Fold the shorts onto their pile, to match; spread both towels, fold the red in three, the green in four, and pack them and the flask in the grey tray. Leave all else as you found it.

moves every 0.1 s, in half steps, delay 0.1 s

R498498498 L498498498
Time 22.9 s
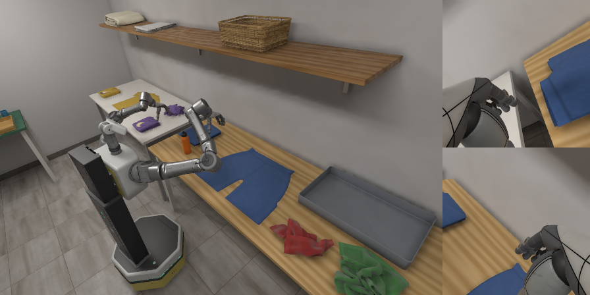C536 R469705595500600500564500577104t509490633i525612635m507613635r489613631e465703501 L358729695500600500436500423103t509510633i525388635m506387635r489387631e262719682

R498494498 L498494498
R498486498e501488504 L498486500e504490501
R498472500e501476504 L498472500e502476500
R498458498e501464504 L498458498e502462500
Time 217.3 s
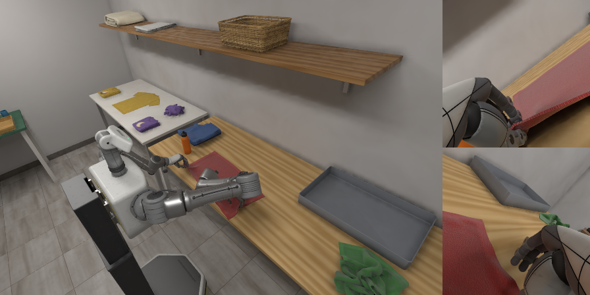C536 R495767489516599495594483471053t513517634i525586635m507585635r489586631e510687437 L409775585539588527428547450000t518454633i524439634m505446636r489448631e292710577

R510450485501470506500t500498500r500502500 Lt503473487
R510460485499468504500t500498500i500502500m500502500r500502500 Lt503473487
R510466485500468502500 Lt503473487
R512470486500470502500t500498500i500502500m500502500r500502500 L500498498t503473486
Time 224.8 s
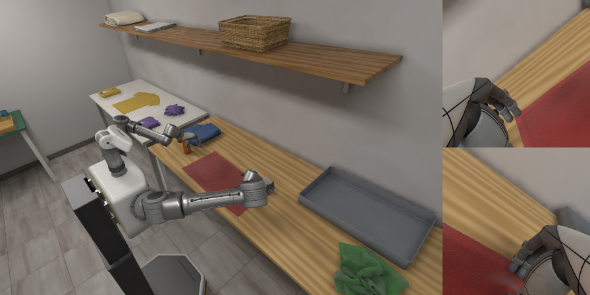C536 R541777512504600502584496554030t514525634i524572635m506572635r489568631e514682420 L431740589509599506418510443059t512487634i525411636m507411635r488411631e318684591

R500454498m500499500r500498500e498466498
R498434498t500498500i500504500m500505500r500510500e499454496 Le502498500
R498420498t499495500i500508500m500509500e497448493
R500410500t499494500i500508500r500511500e495440491
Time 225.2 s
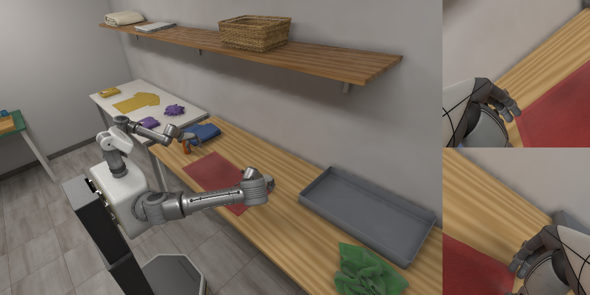C536 R541769512504600502584495554029t515527634i524573635m506572635r489568631e514676418 L431740589509599506418510443059t512487634i525411636m507411635r488411631e318684591

R498418498r500507500e493446493
R500428500e493454493
R498444498e494466497
R498468498
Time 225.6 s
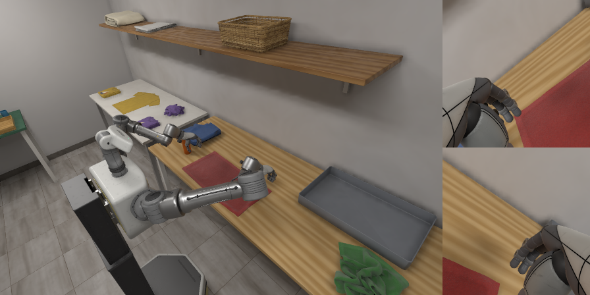C536 R541752512504600503584495554043t514521634i524581635m506580635r489581631e513664415 L431740589509599506418510443059t512487634i525411636m507411635r488410631e318683591

hold
hold
hold
R504494490m500501500 L516498486m500499500
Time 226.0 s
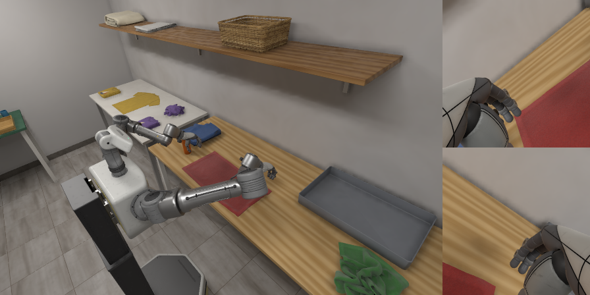C536 R541749512504600502584495554043t514521634i524581635m506580635r489581631e512662415 L431740589509599506418510443059t512487634i525411636m507411635r488410631e318683591

R507488481502496500500t500498500i500501500m500502500r500502500 L535496471t500501500i500499500r500499500
R513484472502492500500 L560496453500498502500t500502500i500498500m500498500r500498500
R516480464500490498500i500502500 L578494442500496502500
R519478460500490498500t500498500m500501500r500501500 L585496437500496502500t500502500i500498500m500498500r500498500
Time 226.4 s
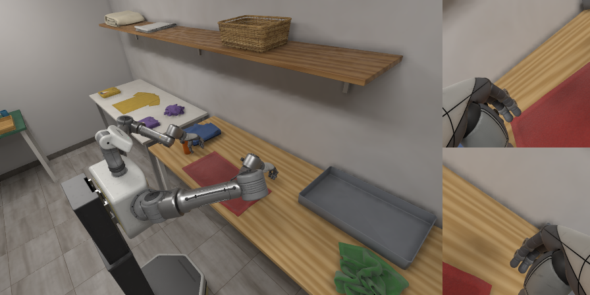C536 R542747509504600503583495556046t514520634i524581635m506582635r489583631e512661411 L437740584508600505419510443061t512488634i525410636m507410635r488410631e326686593

R519478460502490500500i500502500m500502500r500502500 L585496437500496502500e615524500
R517476460502490500500t500498500i500502500 L585494437t500503500i500498500m500497500r500497500e619514493
R516476462500490498500 L585492437498498500500t500502500m500498500r500498500
R516476462500490498500t500498500i500502500m500502500r500502500 L583494436498496502500t500503500i500497500m500497500r500497500
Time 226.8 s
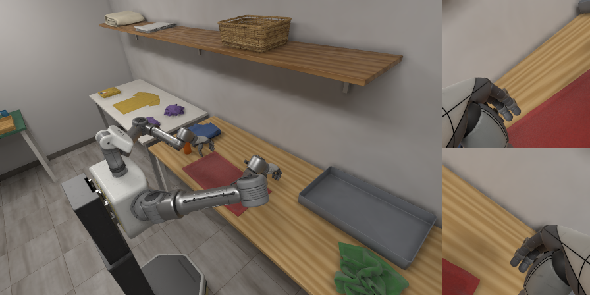C536 R546743502505600504578494562049t513518634i525584635m507584635r489584631e511658401 L455739572506600505420508440065t512490634i525408636m507408635r488408631e350691593

R516476462500490500500e491482470 L583496436
R516476462500490500500t500498500i500502500m500502500r500502500e490480472 L585496437500496500500t500503500i500497500m500497500r500497500
R516476462500490500500e490484472 L583494438500496500500
R516476462502490498500t500498500i500502500m500502500r500502500e491488470 L583494438t500503500i500497500m500497500r500498500
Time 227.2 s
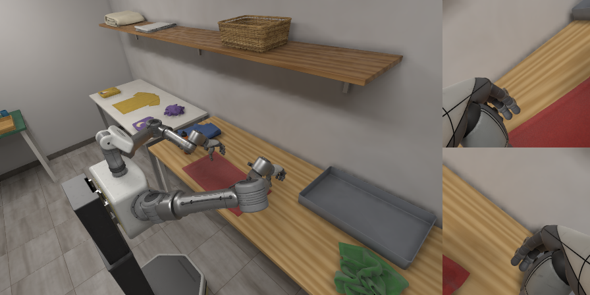C536 R550738494505600505573493568053t513516634i525586635m507586635r489586631e509655393 L473739559505600504422506438071t511493634i525405636m507405635r488404631e373694588

R516476464502490498500 L583496438500498500500r500498500
R516476464500490498500t500497500i500503500m500503500r500503500 L583496438498496500500t500503500i500497500m500498500r500498500
R516476462500490500500t500498500i500501500m500501500r500501500 L583494438498496500500m500498500r500498500e593494438
R516476464500490500500t500497500i500502500m500502500r500502500 L583494440498496500500t500503500i500498500m500498500r500498500
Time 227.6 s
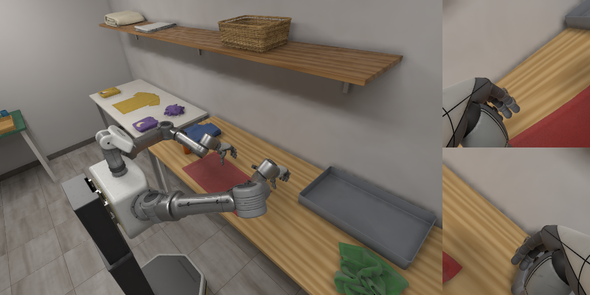C536 R554734486506600506568492573057t513514634i525588635m507588635r489588631e507652386 L491738546504600503423505436076t511495634i525402636m507402635r488402632e394694577

R514476464500492498500t500499500 L578494442500498500500i500498500m500497500r500497500
R511480471500494498500t500498500i500502500m500502500r500502500 L565496452500498500500m500498500
R507484479500494500500 L546494465
L523496483498498498500
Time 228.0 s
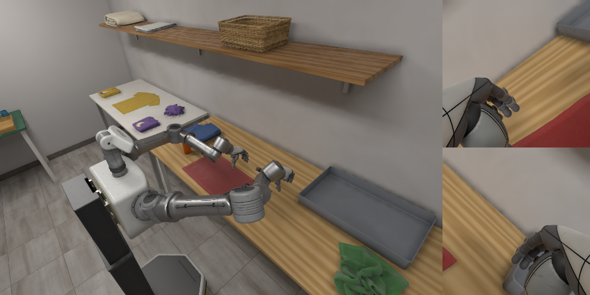C536 R558730479506600507564491577061t512512634i525590635m507590635r489590631e504649380 L507738534502600503424503435082t511498634i525400636m507400635r488399632e410693564

hold
R496496501 L498498502
hold
hold
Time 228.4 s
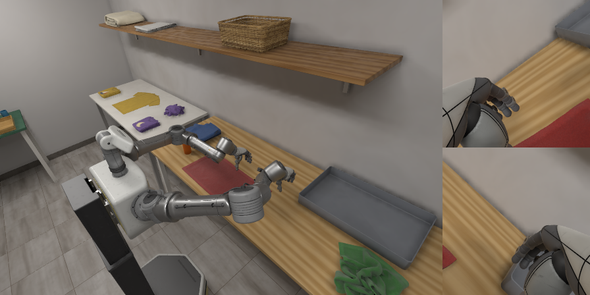C536 R559729478505600507562491578063t512511634i525590635m507590635r489591631e503649380 L511737532502600502425503434082t511498634i525400636m507399635r488399632e413693561

B500497500
B500491500
B500484500
B500478500
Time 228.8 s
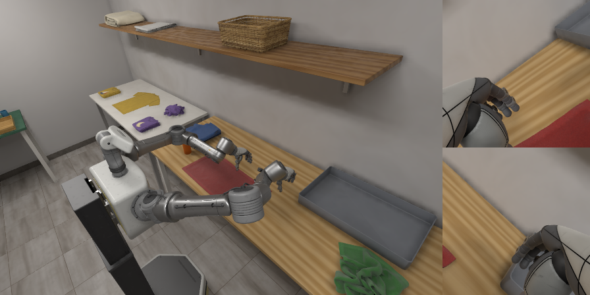C536 R559728477505600507562491578063t512511634i525590635m507590635r489591631e504648378 L511737531503600502425503434082t511498634i525400636m507399635r488399632e414693560

B500472500
B500466501
B500460501
B500455501
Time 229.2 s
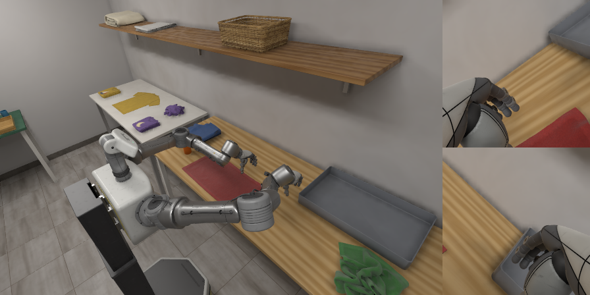C536 R567729469505600507562491578063t512511634i525590635m507590635r489591631e511649370 L519737523503600502425503434082t511498634i525400636m507399635r488399632e421693552

B500450500
B500445500
B500441500
B499438501
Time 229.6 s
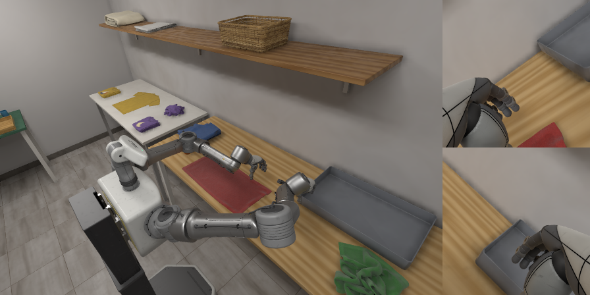C536 R580729454505600507562491578063t512511634i525590635m507590635r489591631e525649355 L532737508503600502425503434082t511498634i525400636m507399635r488399632e434693537

B499435501
B500433500
B500431500
B500430500
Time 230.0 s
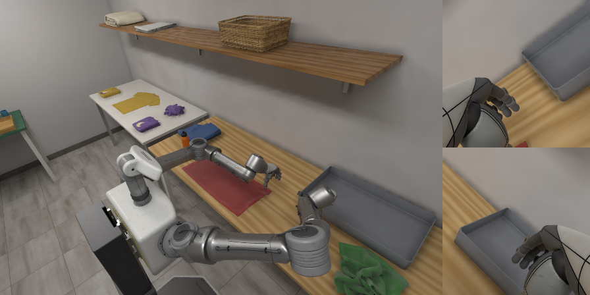C536 R597728434505600507562491578063t512511634i525590635m507590635r489591631e542648336 L549737488503600502425503434082t511498634i525400636m507399635r488399632e451693517

B500429501
B500430500
B500431501
B500433500
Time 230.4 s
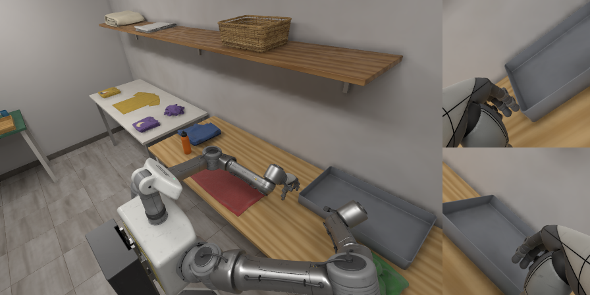C536 R616729413505600507562491578063t512511634i525590635m507590635r489591631e561648314 L568737467503600502425503434082t511498634i525400636m507399635r488399632e470693495

B500435501
R496498501 B499438500
B499441501
B500445500
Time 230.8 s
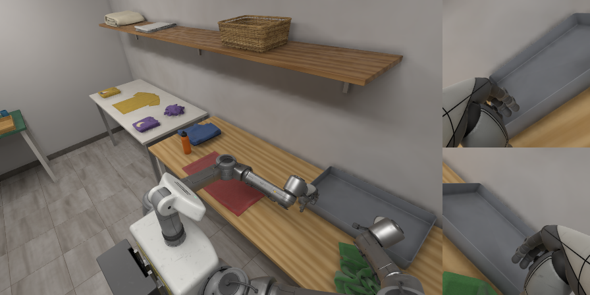C536 R634729393505600507562491578063t512511634i525590635m507590635r489591631e579648294 L586737447503600502425503433082t511498634i525400636m507399635r488399632e487693476

B500450500
B500455500
B500460501
B500465501
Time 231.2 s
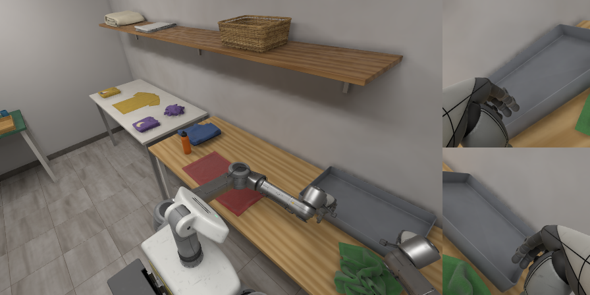C536 R648729377505600507562491578063t512511634i525590635m507590635r489591631e593648279 L600737431503600502425503433082t511498634i525400636m507399635r488399632e501693460

B500471500
B500478500
B500484500
B500491500
